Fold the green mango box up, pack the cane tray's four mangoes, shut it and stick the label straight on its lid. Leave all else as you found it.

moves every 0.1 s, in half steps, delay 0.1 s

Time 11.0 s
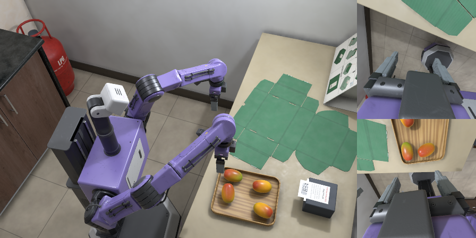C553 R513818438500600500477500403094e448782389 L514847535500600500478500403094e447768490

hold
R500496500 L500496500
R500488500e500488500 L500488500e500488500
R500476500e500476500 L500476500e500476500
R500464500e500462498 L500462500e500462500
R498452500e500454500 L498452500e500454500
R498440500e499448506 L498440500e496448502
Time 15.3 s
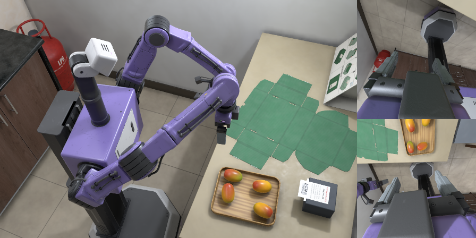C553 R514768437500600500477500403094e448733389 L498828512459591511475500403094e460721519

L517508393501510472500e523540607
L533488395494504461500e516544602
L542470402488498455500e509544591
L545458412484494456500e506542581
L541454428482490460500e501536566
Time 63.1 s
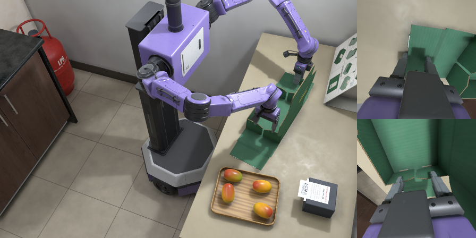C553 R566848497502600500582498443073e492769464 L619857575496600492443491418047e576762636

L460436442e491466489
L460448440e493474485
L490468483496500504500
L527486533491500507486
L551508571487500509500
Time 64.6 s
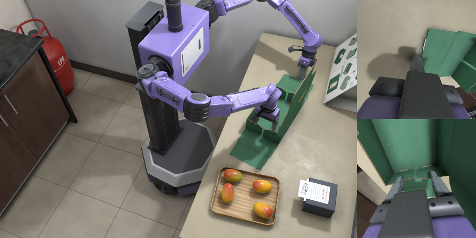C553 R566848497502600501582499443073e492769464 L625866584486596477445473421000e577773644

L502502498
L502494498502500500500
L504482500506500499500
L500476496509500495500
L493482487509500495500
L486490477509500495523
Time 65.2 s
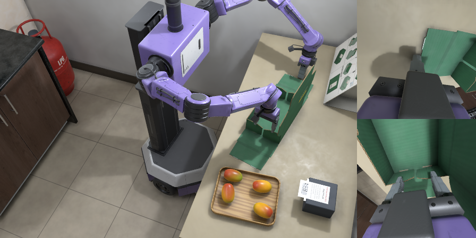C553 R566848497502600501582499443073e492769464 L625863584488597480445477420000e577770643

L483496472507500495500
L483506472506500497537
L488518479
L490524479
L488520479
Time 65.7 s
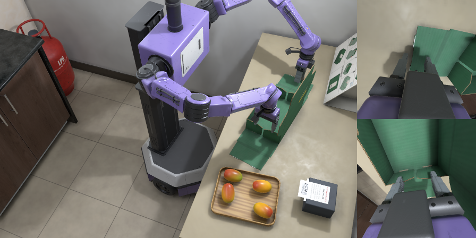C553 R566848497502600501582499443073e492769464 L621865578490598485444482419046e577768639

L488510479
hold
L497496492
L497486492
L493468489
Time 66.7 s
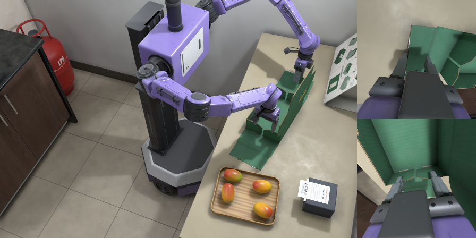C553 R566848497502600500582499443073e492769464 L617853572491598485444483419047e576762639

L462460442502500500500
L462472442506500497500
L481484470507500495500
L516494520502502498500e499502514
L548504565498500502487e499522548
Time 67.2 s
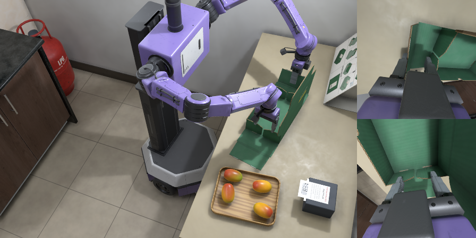C553 R566848497502600501582499443073e492769464 L612847565493599488443486419046e574756635

L565512589493500505500e500536560
L565532591489500507485e503546553
L560556582487500511500e506560543
L544580561487500511480
L525600531489500509500
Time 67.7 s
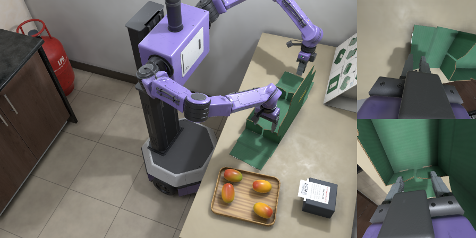C553 R566848497502600501582499443073e492769464 L624855582487597481445477420000e575767645

L509590509
L502558498
hold
hold
hold
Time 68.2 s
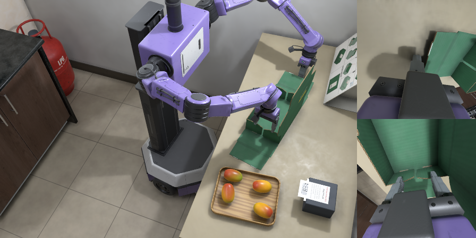C553 R566848497502600501582499443073e492769464 L625866584485596478445473421000e577773643

L500502498
L500502496
L495498491
L489492485
L486470480
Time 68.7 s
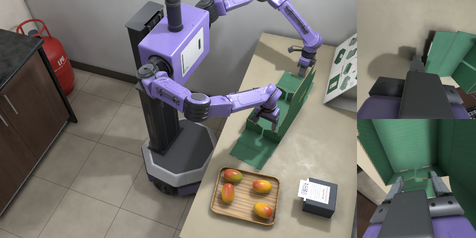C553 R566848497502600501582499443073e492769464 L624866583485596478445474421000e577772643

L484448476
L481428468
L472420457
L463420444e490460497
L458424436
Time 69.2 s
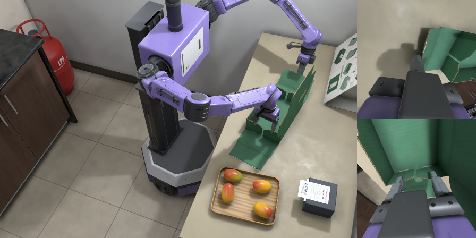C553 R566848497502600501582499443073e492769464 L618850575486597478445474421000e575764644

L455436429
L453448429
L455464431496500504500
L460478438491500505518
L467492446489500509500
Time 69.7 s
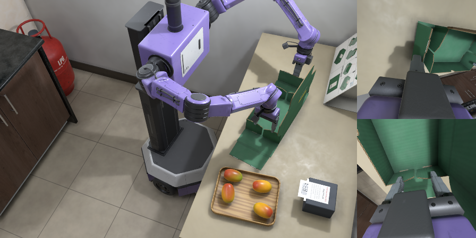C553 R566848497502600501582499443073e492769464 L609841561484596476445471421018e574758639

L471502453487500511527e507514495
L474516457485500511500e510526499
L476526459483500512522
L474530457485500511500
L471528453489500507511
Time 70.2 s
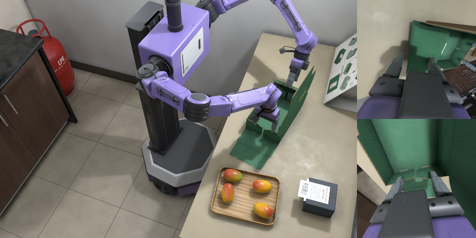C553 R566848497502600501582499443073e492769464 L603844552477591465448459425077e576762638

L467524448
L467520448
L472518455506500497500
L478516464513500491500
L484518474524500484500
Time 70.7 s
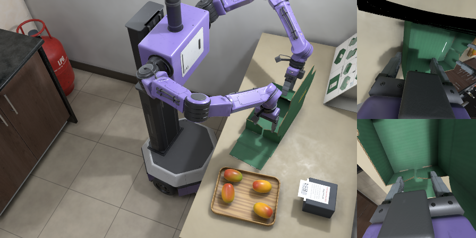C553 R566848497502600501582499443073e492769464 L597848544478592467448460425078e577761630

L490520483528500479500
L497524490531500475500
L503526494529498471497e481462430
L506528499525498466500e477462433
L510528501520496462495e472460439
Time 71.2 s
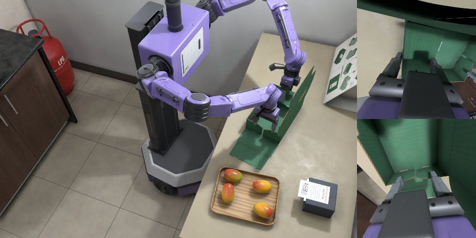C553 R566848497502600501582499443073e492769464 L596853542499599487443489418070e574753616

L514532503508498461500
L518534506494498461493
L518532506486500462500
L517530508482500462488
L517524508483500466500e438452417
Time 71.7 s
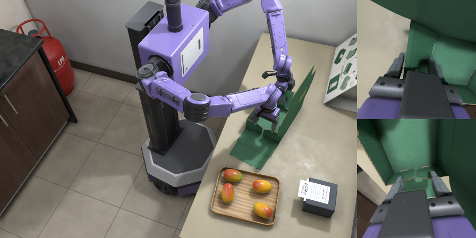C553 R566848497502600501582499443073e492769464 L599859543527595482444501417051e567744605

L517520510487500469486e440464418
L515512512488502475500
L511504509490502477490
L513500511498502478488
L519502514512500477500e494504483
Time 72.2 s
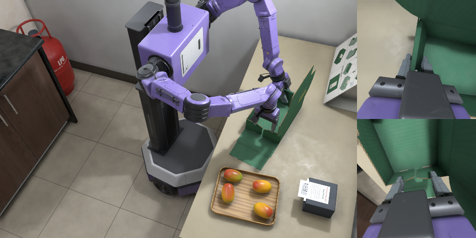C553 R566848497502600501582499443073e492769464 L601860545542587475443504418029e561740599

L519504514518498480500e480502460
L515506510516498485490e480502462
L515508508511498489490
L510510503509498493492
L508510503507498495500
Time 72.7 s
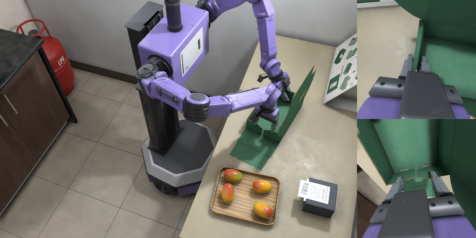C553 R566848497502600500582498443073e492769464 L602860547548585480444512418019e559740595

hold
hold
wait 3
L504520498
L504530498
L504538498
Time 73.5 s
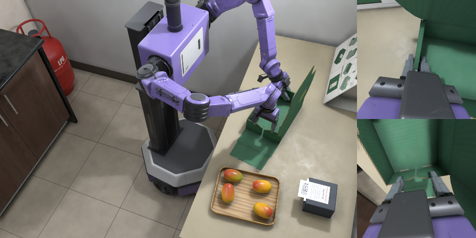C553 R566848497502600500582498443073e492769464 L603860547549585480444513418020e560741595

L504540498
L504532496
L504528496
hold
L504524496504500496507
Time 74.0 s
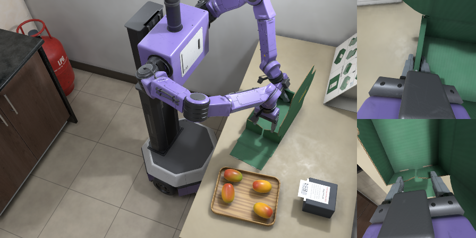C553 R566848497502600500582498443073e492769464 L603863547548586480444512418019e561742595

L504524496507500495500
L504524496
hold
hold
R498484498500502502500 L505524494501498494500
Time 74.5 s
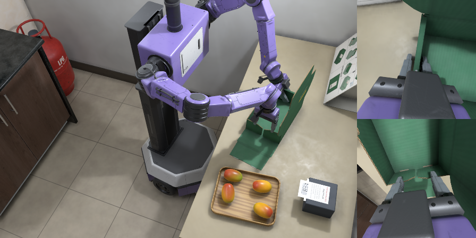C553 R566848497502600500582498443073e492769464 L603863548547586482443515419026e559742592

R493452493500506502500
R487448487502518502497e475466489
R482464478502532500494e473476485
R479492474502542502500e474486483
R477502470500546502497
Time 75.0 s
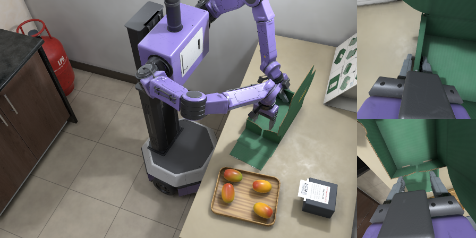C553 R562841496502600501575499434068e487764462 L602863548547587483443515419026e559742592

R477504470500546502500
R477506470502546500496
R477506470502546500500
R477506470502546502497
R477506472500546502500e473490487
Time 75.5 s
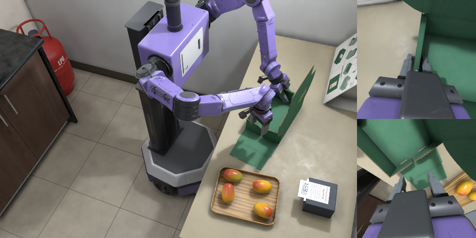C553 R556842489502600501545500411058e481760459 L602863548547587483443515419026e559742592

R477506472500548502496
R477506472502548502500
R477506470502548500497
R477510468502546500500 L507522493
R479514466502546500497
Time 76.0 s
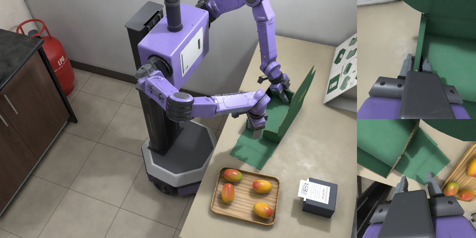C553 R550842483502600501512500401051e475758457 L602863548547587483443515419026e559742592

R480522464504546502500e475504487
R484528462504546500500e475510485
R484536458506546501500
R486544454506546501500
R489550453508546499500
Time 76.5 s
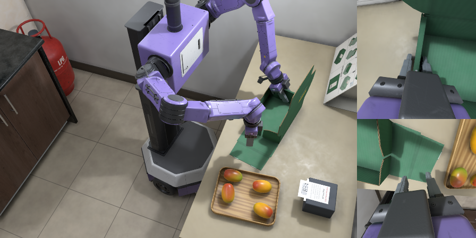C553 R545848476502600503478504403048e470759454 L602863548547586483443515419026e559742592

R491554451508546499497
R491554451508546499500
R491558453506544499500e481530484
R496566463504534498500e495536487
R502572478504522498500e507534493
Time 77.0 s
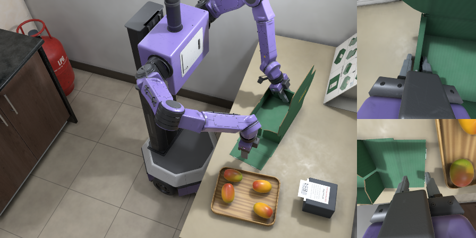C553 R543858467505600507450509414045e467765451 L602863548547586483443515419026e559742592

R507562493e516524500
R510544503e516518502
R513522511500502500500
R518510518
R518510518
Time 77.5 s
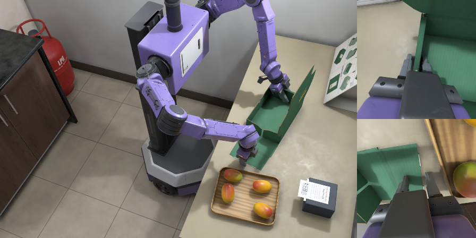C553 R543866466506600507444509418047e471768451 L603863548547586483443515419026e559742592

hold
R511508507
hold
hold
hold
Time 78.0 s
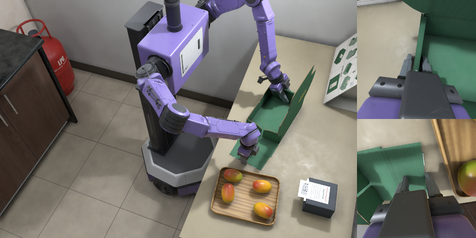C553 R544866468505600507443508418046e472767452 L602863548547586483443515419026e559742592

R508504503
R508492503504500496500
R508476505506500497500
R511456509509500495500
R517440516511500493500
R523434526511498493500e480482498
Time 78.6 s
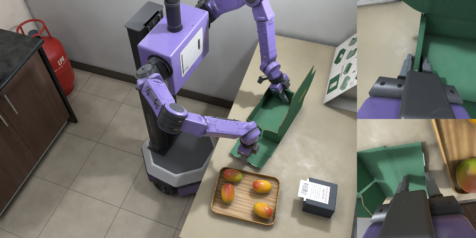C553 R545859469508599511444513419046e469765451 L602863548547586483443515419026e559742592

R532434539511498493500e490482501
R539444548509500495500e505484507
R543454555
R544470559502500498500
R539484550500498500500
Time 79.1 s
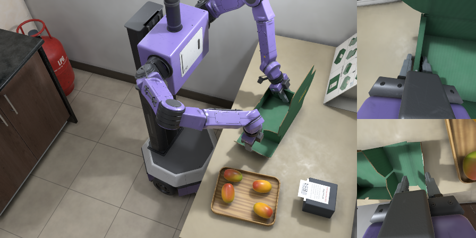C553 R551848477510599514444517419045e471760453 L602863548547586483443515419026e559742592

R509496507
R474506455502500500488
R448516416e427520467
R439526403506500497477e417530464
R445548410511500495500e421550464
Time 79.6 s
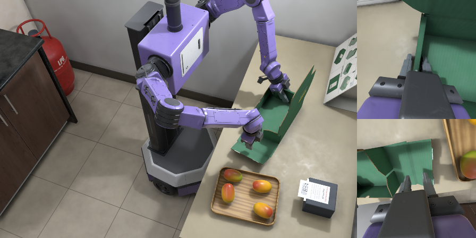C553 R546848470511598514444518419020e464762451 L602863548547586483443515419026e559742592

R455572425513500491480 L507522495499498494500
R475594453513500493500
R492600479509500495500
R502576496
hold
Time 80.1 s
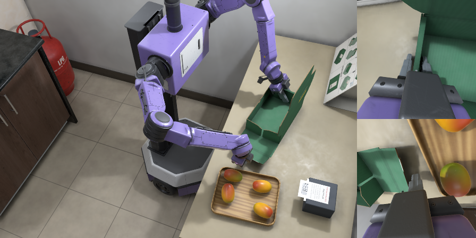C553 R539865461515596522445527421000e458772447 L602863548547586483443515419026e559742592

hold
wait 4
R506506497
R508506497
hold
hold
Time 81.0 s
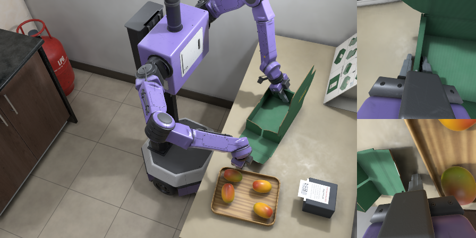C553 R540866461516596522445527421000e459773447 L603863548548586483443515419026e559742592

hold
R510504503
R515496510
R518476518
R520450522e500478504
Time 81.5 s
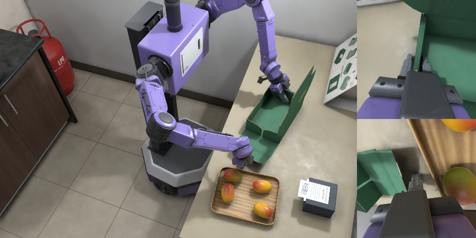C553 R541865462516596522445527421000e460772447 L602863548547586483443515419026e559742592

R525430531e499470506
R532422539e505466509
R541422550
R546426559
R552438565
